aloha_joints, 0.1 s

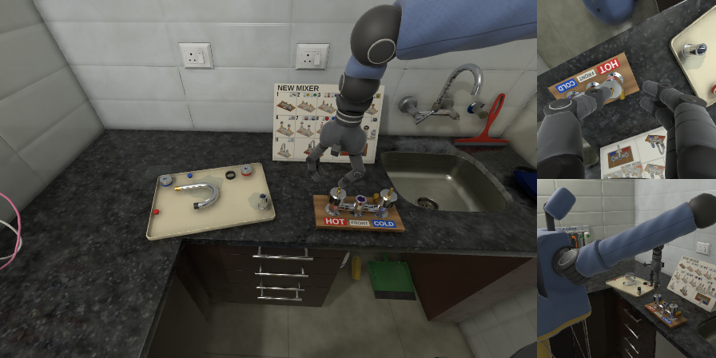R joints 128 46 -123 129 -69 18 115, 591 -239 166, -1 4 -100, 59 81 3, 49, tips 0 -36 176, 15 35 178, -15 35 178. Torso joints 660. Base. Head -6 44. Camera 136 -16 620, 72 -7 -70, -10 -99 -1
[2.236, 0.810, -2.142, 2.258, -1.208, 0.313, 2.010, 0.32, 0.000, -0.036, 0.176, 0.015, 0.035, 0.178, -0.015, 0.035, 0.178, 0.660, 0.000, 0.000, 0.000, -0.102, 0.766]

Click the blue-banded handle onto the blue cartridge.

[2.194, 0.696, -2.103, 2.236, -1.171, 0.306, 2.197, 0.28, 0.000, -0.030, 0.175, 0.015, 0.030, 0.177, -0.015, 0.030, 0.177, 0.659, 0.000, 0.000, 0.000, -0.100, 0.766]
